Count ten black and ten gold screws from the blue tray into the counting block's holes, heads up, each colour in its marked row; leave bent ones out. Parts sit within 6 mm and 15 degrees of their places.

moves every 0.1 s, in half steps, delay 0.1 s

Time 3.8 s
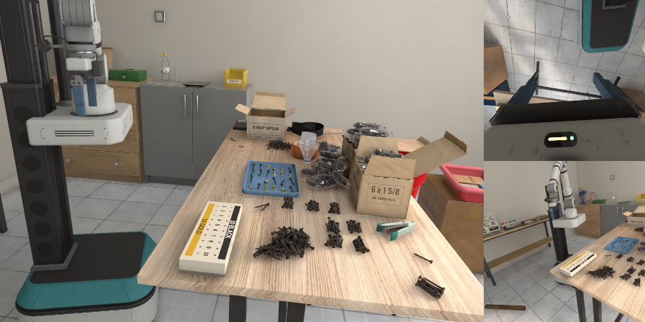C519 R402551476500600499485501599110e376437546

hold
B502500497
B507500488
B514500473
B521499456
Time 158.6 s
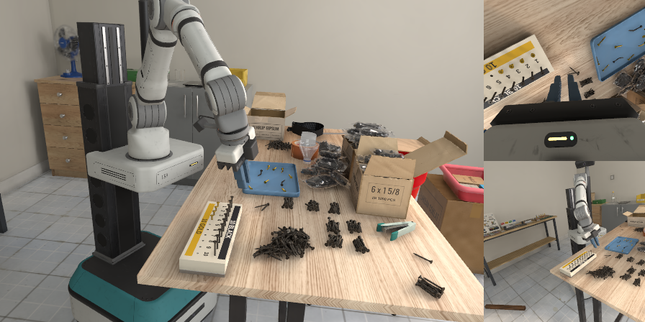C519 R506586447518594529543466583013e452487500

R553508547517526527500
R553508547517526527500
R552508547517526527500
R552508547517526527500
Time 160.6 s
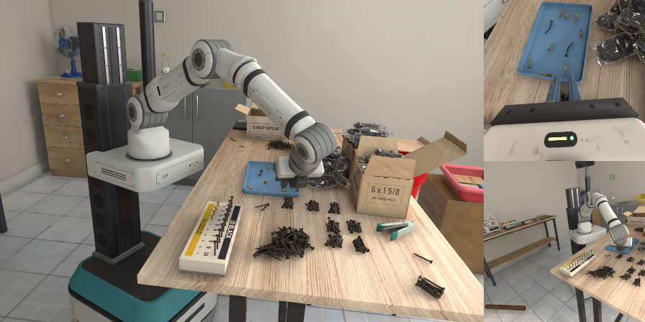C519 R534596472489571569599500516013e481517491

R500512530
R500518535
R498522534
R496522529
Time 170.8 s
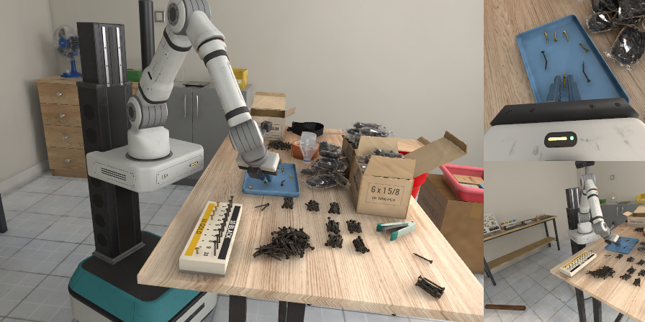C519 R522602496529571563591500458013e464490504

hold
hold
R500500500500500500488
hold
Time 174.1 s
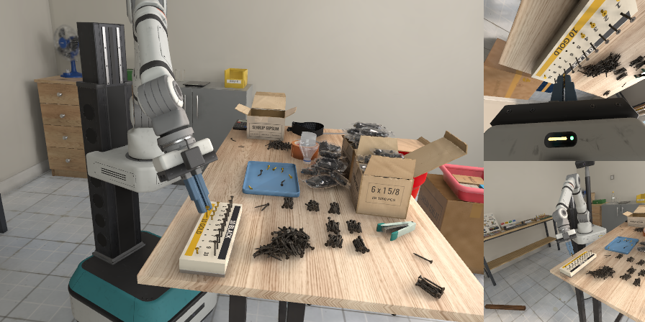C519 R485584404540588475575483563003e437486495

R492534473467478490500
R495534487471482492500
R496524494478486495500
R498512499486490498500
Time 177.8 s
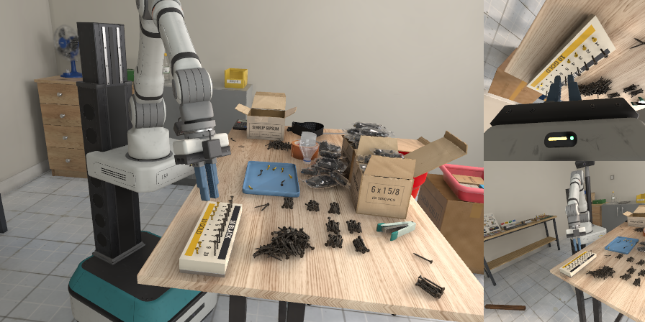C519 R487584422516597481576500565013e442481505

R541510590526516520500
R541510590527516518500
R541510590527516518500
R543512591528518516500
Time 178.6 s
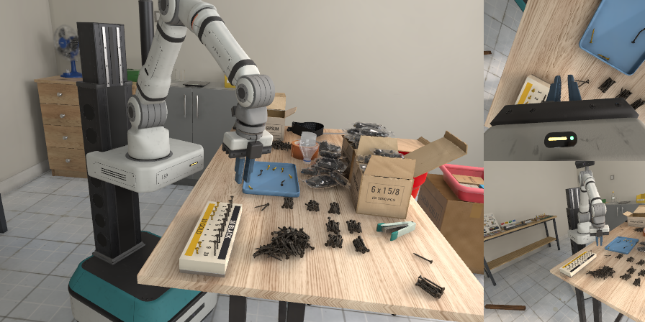C519 R504589459491598518589500545013e457483509

R533508565534516513500
R525506552534514513500
R519508537535514511500
R512512523535514511500
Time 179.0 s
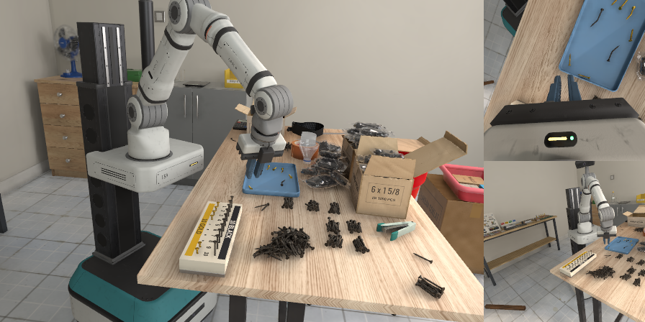C519 R510590472485590541594500535013e464489506

R507520510536514512500
R503524503535514511500
R500522500529512508500
R499516497519508506500
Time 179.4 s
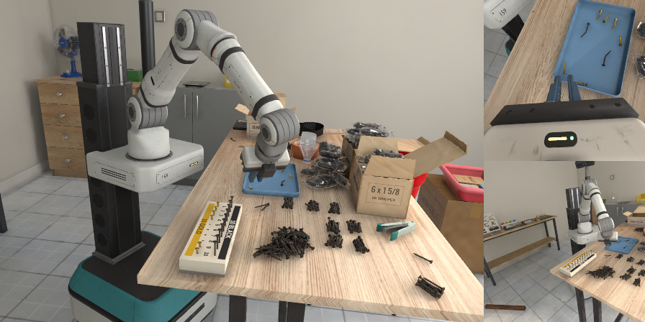C519 R512594474483576563597500526013e469499497

R500508500510502502500
R502502501504500502500
hold
hold
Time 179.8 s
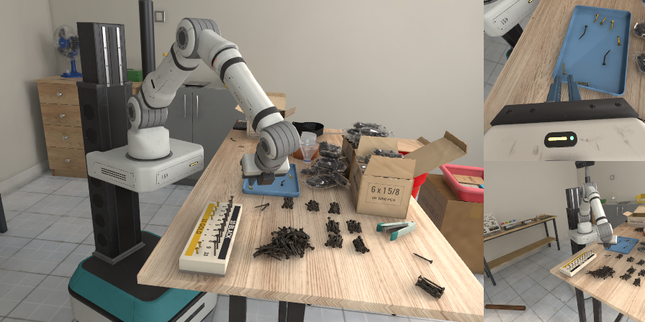C519 R512596474483571568597501524013e471504493

R499504508
R496508518
R493514530
R494518534499500497500
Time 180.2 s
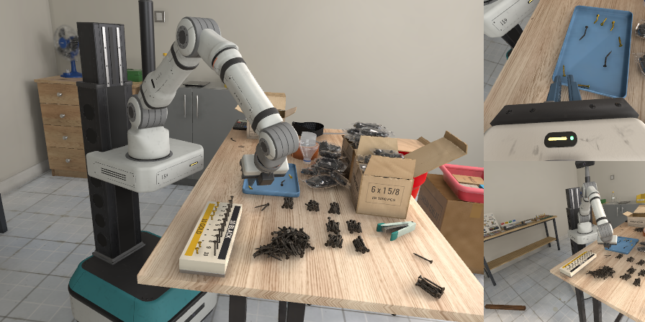C519 R511597476483571568597501524013e471504494

R494522534
R494522528
R496518518
R498512510
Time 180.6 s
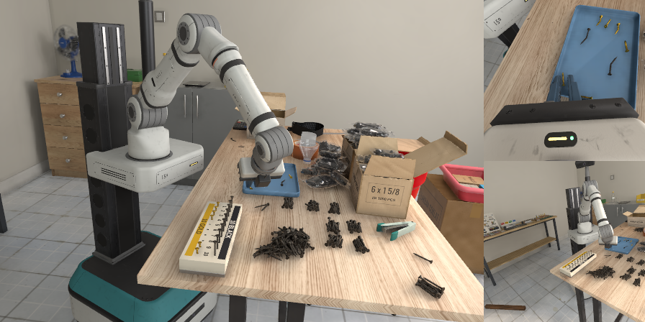C519 R510601483483571568597500524013e471501496

R498508504
R499504502
hold
R500500500500500500488
hold
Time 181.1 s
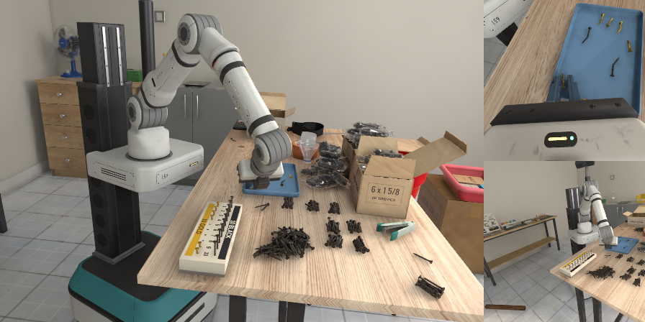C519 R510603484483572568597500524013e471502496

hold
hold
hold
hold
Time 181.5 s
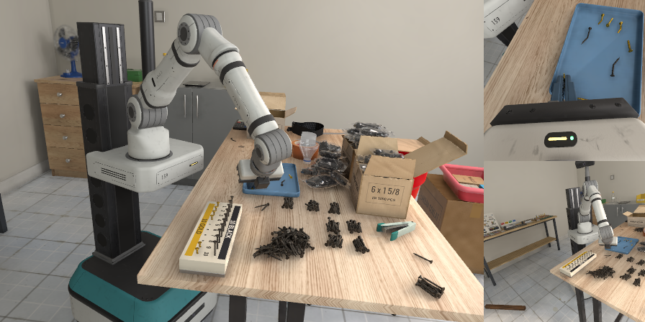C519 R510603484483571568597500524003e471502496

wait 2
R500484500497500497500
R500464500494500493500
R497444501493498482500
R496436498491498470500
R493436490488498462500
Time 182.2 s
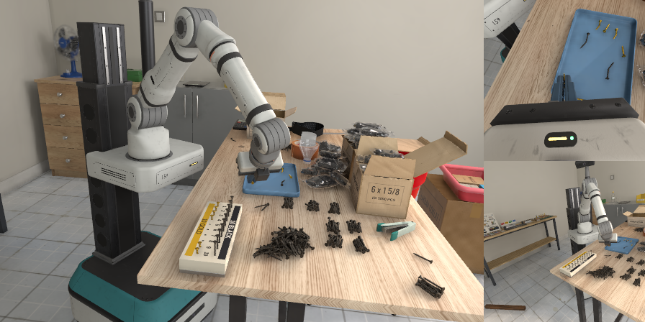C519 R510597484487574566597495524003e468496500

R491444481486500461500
R487464466487502464500
R483480453487504466500
R480490445486506468500
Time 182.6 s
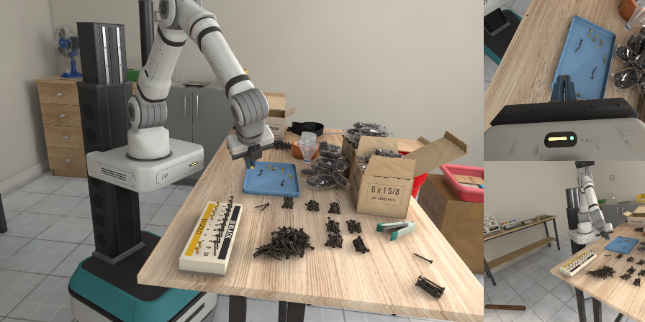C519 R508586480508581559592472526003e457486505

R478494440485506469500
R478496436482506472500
R479496434481506474500
R478496436478504475500
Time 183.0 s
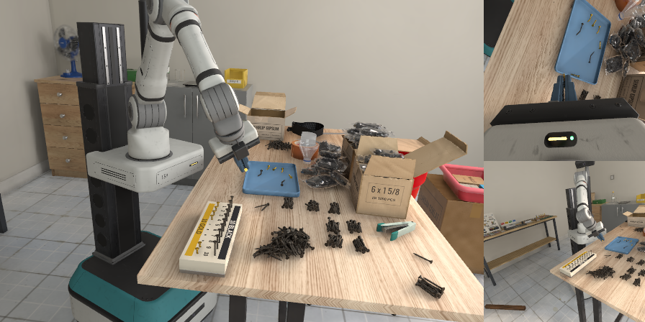C519 R504584468528582549585455526003e449483504

R478496436477504477500
R478496436475504478500
R478496436474504480500
R478496436473502482500
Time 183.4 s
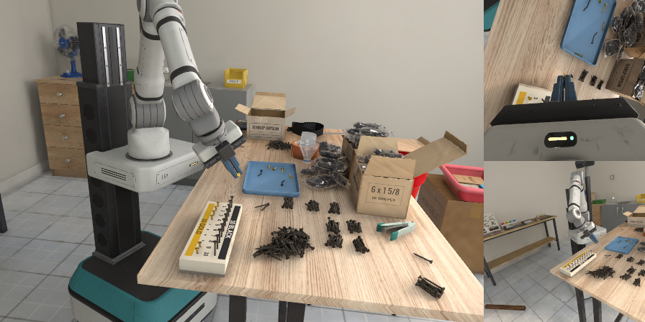C519 R500583454544583535578446532003e442482503

R481496435474502484500
R481496435471502485500
R478498436471502487500
R478496436470500489500
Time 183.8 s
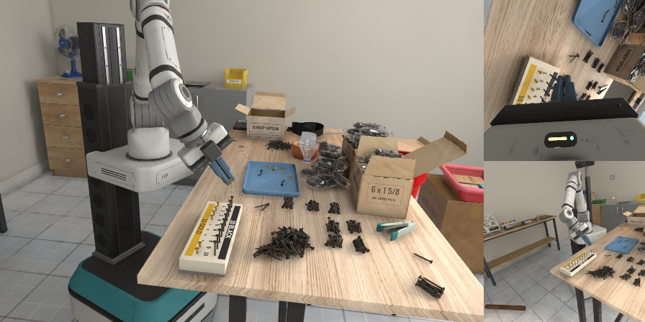C519 R495583441554582519571444542003e438482501

R479496434469500491500
R479496434468500493500
R478496436470500493500
R479496434469500495500
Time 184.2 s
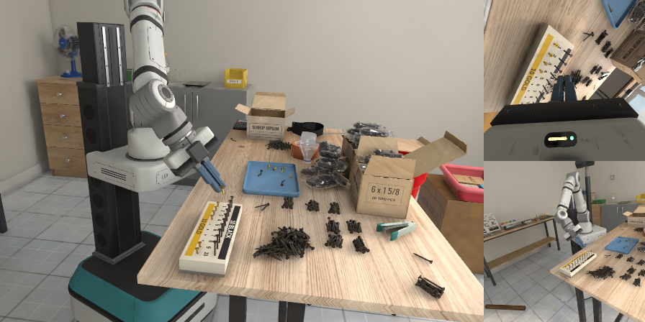C519 R491582427560580501567449554003e435482500

R481496435469500497500
R480496437467498501500
R482496442466498503500
R483498449468498503500
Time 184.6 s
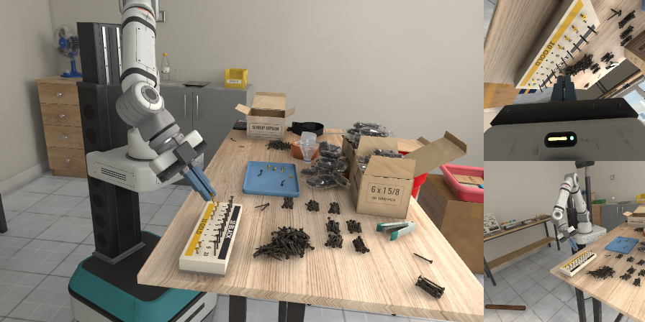C519 R487581414561578485566461564003e433484497

R485500459470496504500
R489512469473494508500
R494524478475494511500
R497538488478494515500
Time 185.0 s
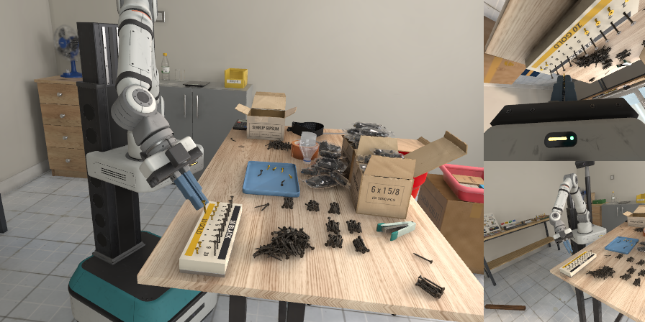C519 R484582405559575470565478573003e432484496

R498544495480492515500
R498540499485492513500
R500526500489494510500
R500512500493498506500
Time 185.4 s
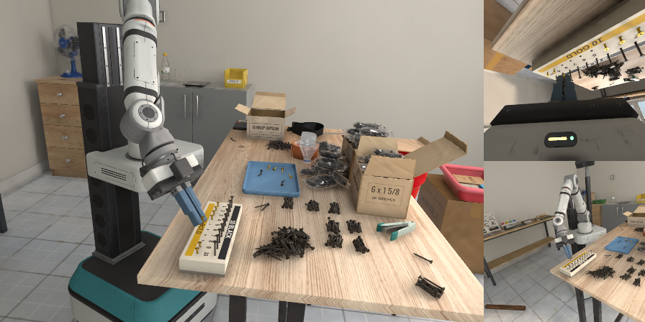C519 R483590403554576463562495578003e434486494

R500504500497500503500
hold
hold
hold
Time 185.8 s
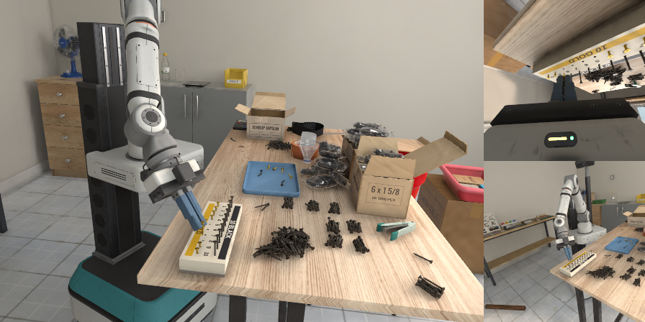C519 R483592403552576461561499579003e435486494

R500502500
R500506500
R500510500
R500512500
R500512500
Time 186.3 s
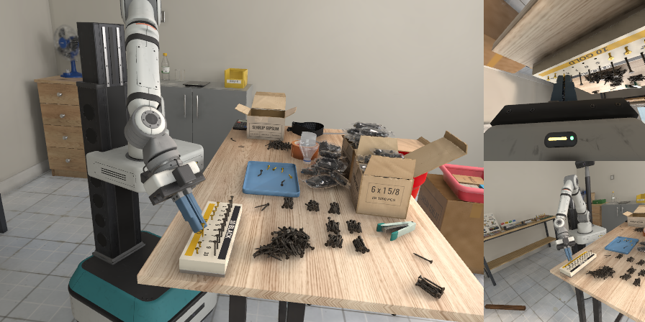C519 R483593403552576461561499579003e435487493

R500512500
R500512500
R500512500
hold
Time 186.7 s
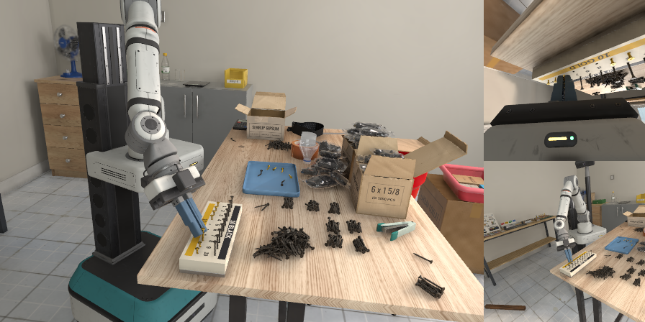C519 R483596403552576461561499579003e435488492

hold
hold
R500500500500500500510
hold
hold
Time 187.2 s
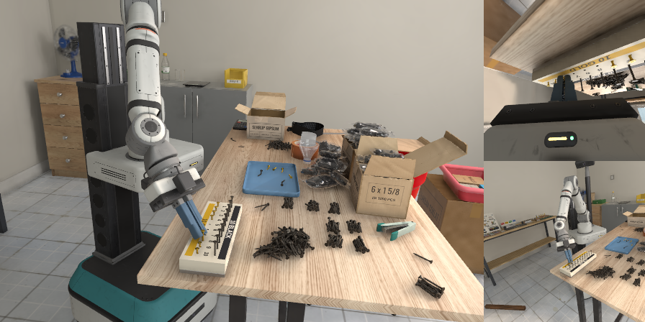C519 R483596403552576461561499579003e435488492

hold
R497496501
R493484506504502502500
R489470510512506503500
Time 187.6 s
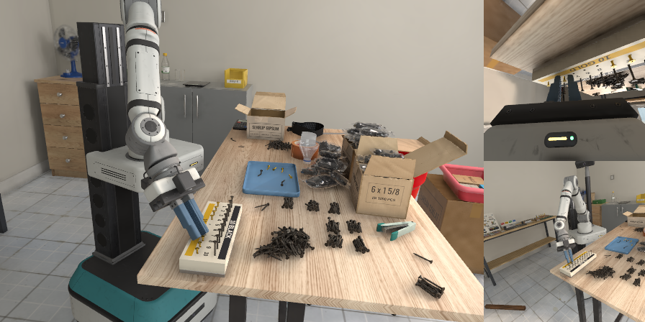C519 R483596403552576461561499579013e435488492

R487456520522514505500
R488452532527518508500
R498460549531520509500
R511474564531522509500
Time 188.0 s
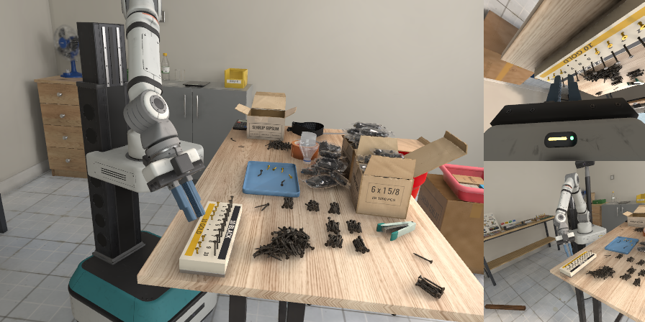C519 R481587408545583468569490572013e434484498

R527492582531522509500
R538502593531522509500
R544506600533522510500
R546508603534522508500
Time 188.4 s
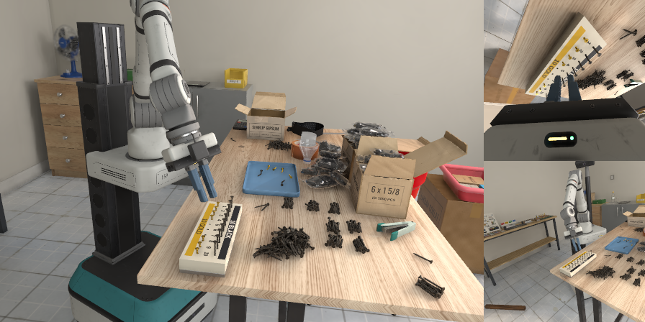C519 R487586425536591481580481557013e437479506

R547508606532520507500
R547508606532520507500
R546508603532522507500
R546508603532522507500
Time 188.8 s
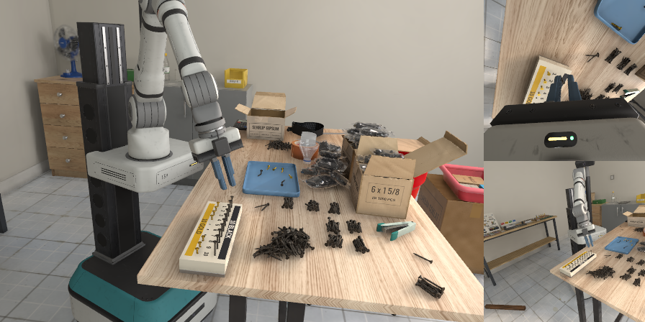C519 R496587447529596497588475540013e442476513

R548508604532520507500
R547506606532520507500
R548506604532520507500
R546506603532520507500
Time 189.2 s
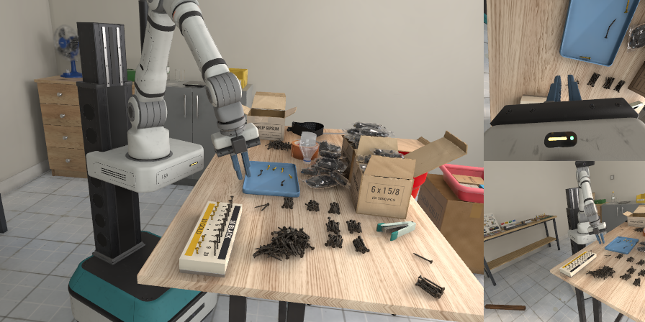C519 R506589468524596513594474520013e446476518

R547508601532520507500
R549508602532522507500
R549508602532522507500
R547508601532520507500
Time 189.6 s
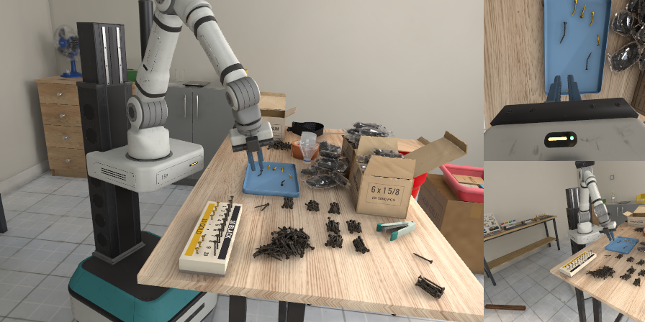C519 R515591489522593531597477500013e452476521

R544506594532520507500
R539506585532520507500
R535506570531522505500
R529506554531522505500
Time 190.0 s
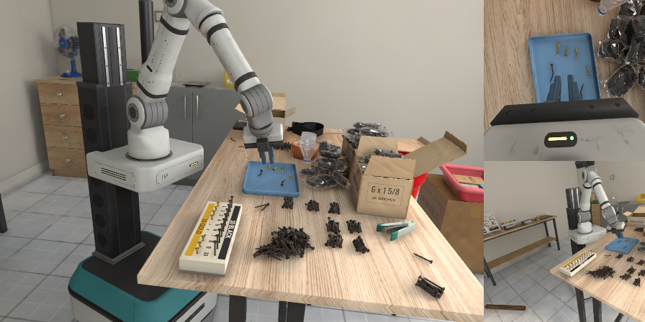C519 R524592508522586547597485482013e458478523

R520510535532522507500
R513514521532520507500
R506516507526516505500
R502512501518512504500
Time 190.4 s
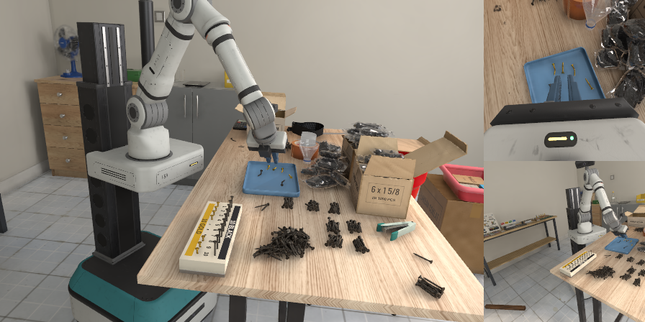C519 R527595515526575561594496465013e463481519

R501506498510508502500
hold
hold
hold
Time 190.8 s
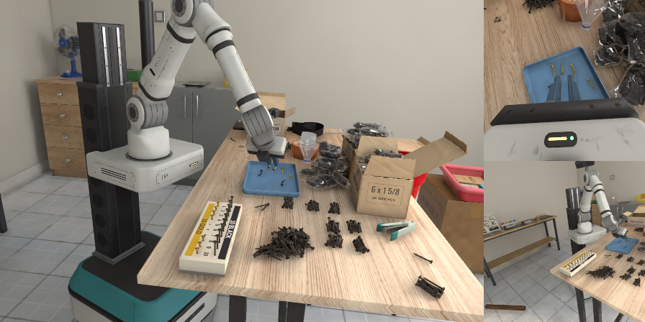C519 R528596515528571564592500461013e464484516

R500502509
R505508519
R509514530
R510518533
R510522533502500501500
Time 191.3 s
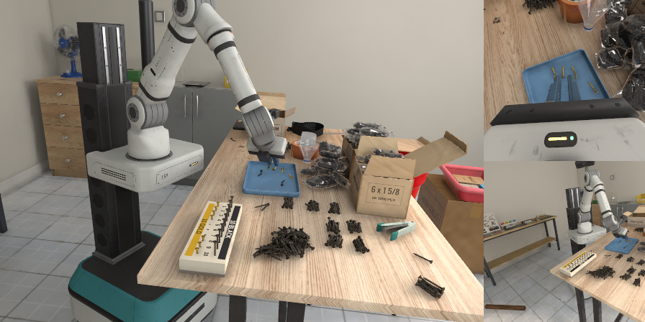C519 R528597518528572564592499461013e466484517

R509522528
R507520518
R504512511
R500506504
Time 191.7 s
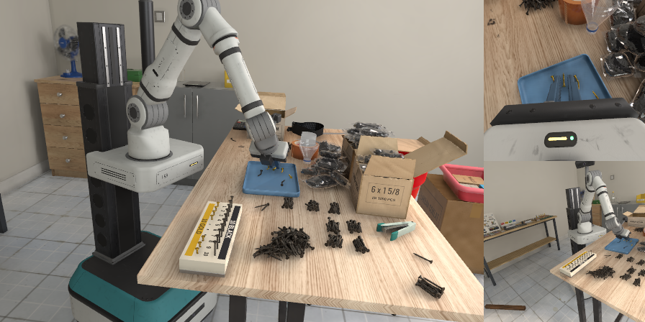C519 R530602524527571565592500461013e469486518

R502504501
R500502500
hold
R498498499500500500488
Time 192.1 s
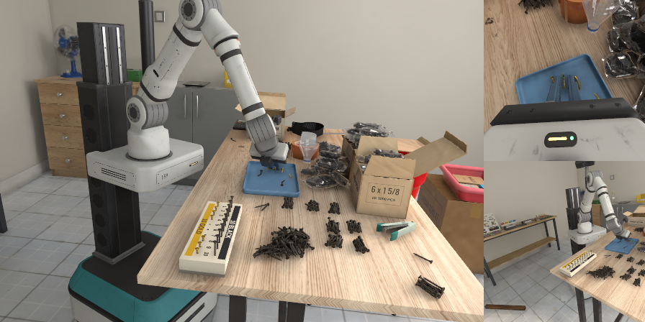C519 R530603525527571565592500461013e470486518

hold
R500500500
hold
hold
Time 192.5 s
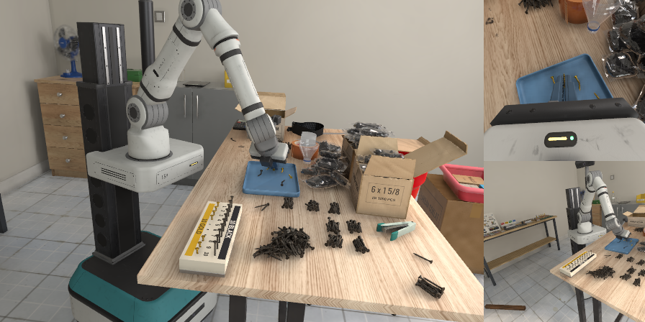C519 R530603525527571565592500461003e470486518

hold
R500484500494496499500
R500466500488492497500
R495446496480488496500
R490440487475482493500
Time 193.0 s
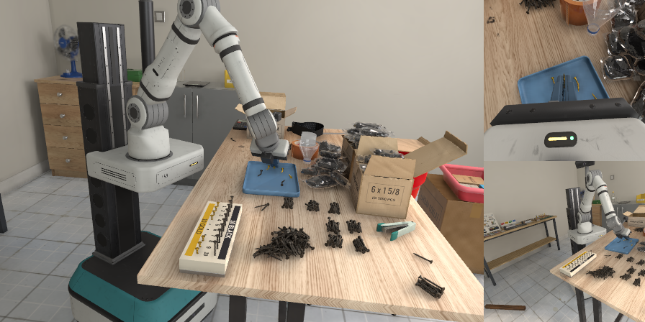C519 R530600524526573563593498463003e467484520

R483444469471480492500
R475456448469478491500
R466472422468480493500
R460484406468480493500
